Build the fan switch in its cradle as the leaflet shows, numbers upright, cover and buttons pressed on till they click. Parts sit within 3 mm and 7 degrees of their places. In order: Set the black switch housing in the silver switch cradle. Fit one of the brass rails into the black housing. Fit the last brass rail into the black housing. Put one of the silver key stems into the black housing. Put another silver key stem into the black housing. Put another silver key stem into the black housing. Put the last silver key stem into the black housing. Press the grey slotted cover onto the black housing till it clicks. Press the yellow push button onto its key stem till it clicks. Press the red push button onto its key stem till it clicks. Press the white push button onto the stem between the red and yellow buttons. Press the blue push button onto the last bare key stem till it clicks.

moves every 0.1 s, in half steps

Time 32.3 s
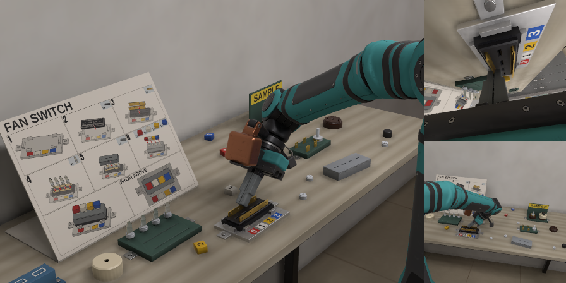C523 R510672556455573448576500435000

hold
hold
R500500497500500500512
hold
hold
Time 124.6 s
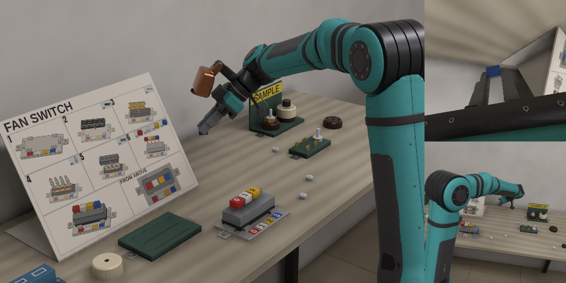C523 R488658633430571493509500400021

R525498442502556500500
R527498442502556500500
R527498442502556500500
R527496442500556500500
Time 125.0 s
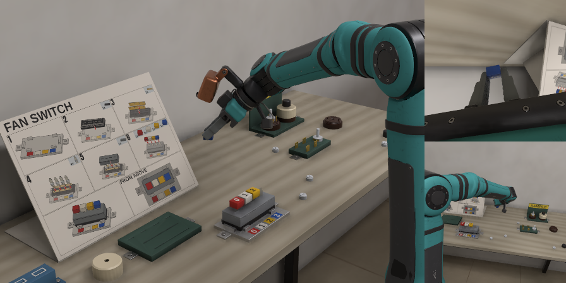C523 R491658624431571514480500402021

R526496439500556500500
R527496440500556500500
R527496441502554499500
R526496442502554499500
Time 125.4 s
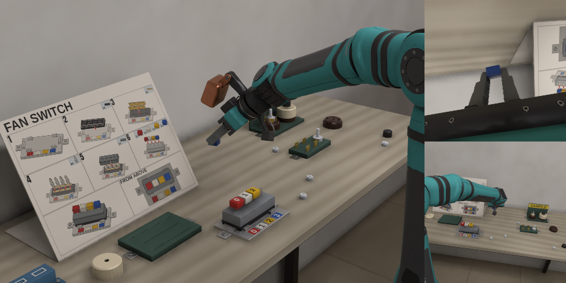C523 R495658616438571534452500412021

R528498442502554499500
R526498441500556500500
R525498444500552500500
R522496446500550500500
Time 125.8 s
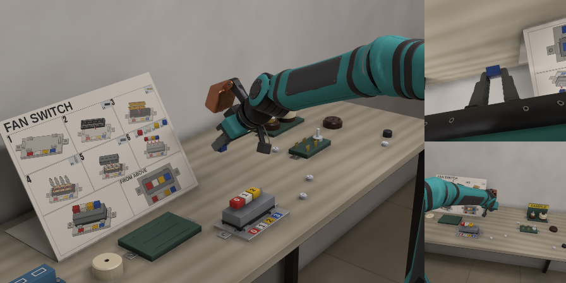C523 R499658607450571550429500429021

R521496451500546500500
R521496452500546500500
R521496453500544500500
R524496451500548500500
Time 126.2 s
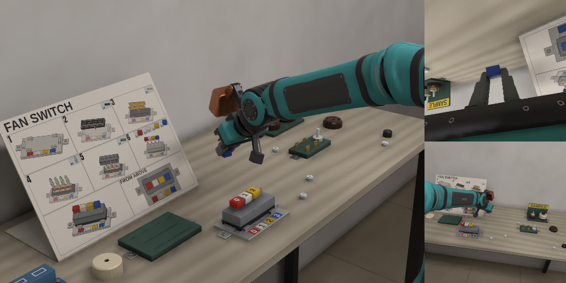C523 R502658600464571560415500448021

R524496449500550500500
R528496444502554501500
R527496444502554501500
R529494445502556501500
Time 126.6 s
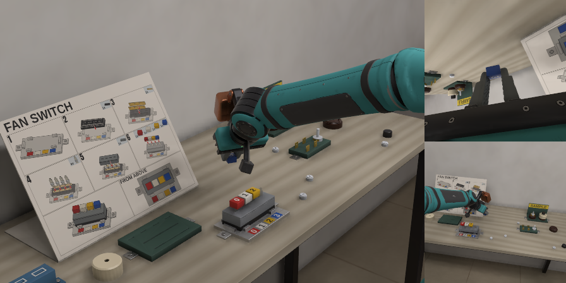C523 R506658592480571567404500472021

R530494442502556501500
R531496441500556500500
R531498440500556500500
R530498440500556500500
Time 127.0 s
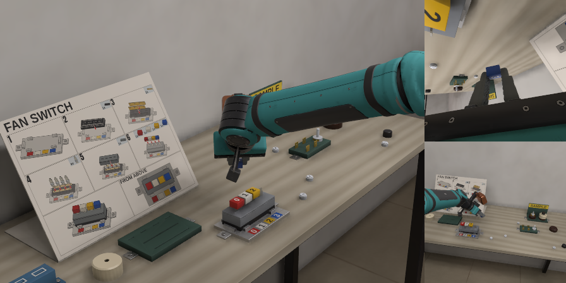C523 R510658584498571571400500497021

R528500440500558500500
R528500440500558500500
R527500439498556498500
R529500438498556498500
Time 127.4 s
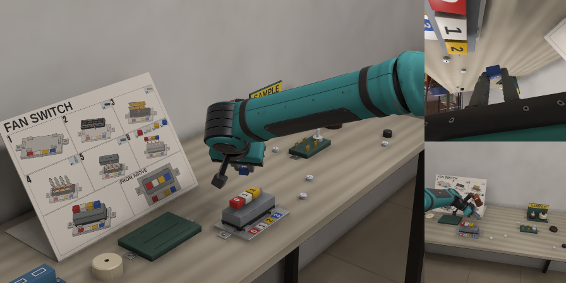C523 R514658574520570568404499530021

R529498439498556499500
R526500441500554500500
R525502444500548500500
R518508455499540498500
